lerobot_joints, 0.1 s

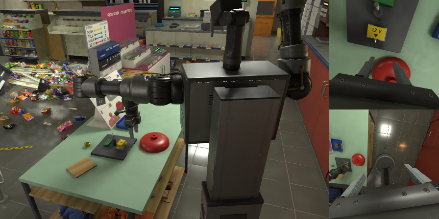R joints 167 -3 -145 86 -29 80 -173, 450 -78 1393, 0 0 -100, 0 -100 0, 110. L joints 78 67 -99 123 -75 -14 34, 367 412 873, 0 -1 -100, 94 -33 0, 54. Torso joints 776. Base. Camera -776 280 1623, 88 -4 -47, -5 -100 -2
{"right_j1.pos": 166.6, "right_j2.pos": -3.4, "right_j3.pos": -145.1, "right_j4.pos": 86.3, "right_j5.pos": -28.5, "right_j6.pos": 79.6, "right_j7.pos": -173.4, "right_grip.pos": 100, "left_j1.pos": 77.7, "left_j2.pos": 67.5, "left_j3.pos": -98.6, "left_j4.pos": 123.1, "left_j5.pos": -75.2, "left_j6.pos": -14.4, "left_j7.pos": 34.5, "left_grip.pos": 49, "t1.pos": 775.8, "forward.pos": 0.0, "left.pos": 0.0, "turn_left.pos": 0.0}

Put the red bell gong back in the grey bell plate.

{"right_j1.pos": 166.6, "right_j2.pos": -3.3, "right_j3.pos": -145.0, "right_j4.pos": 86.4, "right_j5.pos": -28.6, "right_j6.pos": 79.5, "right_j7.pos": -173.4, "right_grip.pos": 100, "left_j1.pos": 84.6, "left_j2.pos": 58.0, "left_j3.pos": -107.5, "left_j4.pos": 126.1, "left_j5.pos": -73.0, "left_j6.pos": -14.8, "left_j7.pos": 46.7, "left_grip.pos": 49, "t1.pos": 776.5, "forward.pos": 0.0, "left.pos": 0.0, "turn_left.pos": 0.0}
